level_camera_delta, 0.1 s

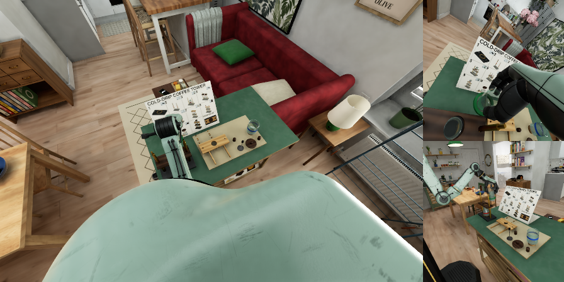R -188 693 448, 1 100 1, -11 -1 99, 44, tips 20 22 149, 31 86 150, 8 86 150, -14 52 67. Camera 953, 0 86 50, 100 0 0

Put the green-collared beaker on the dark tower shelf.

R482503457499500500485t501513498i500495499m500492498r500500500
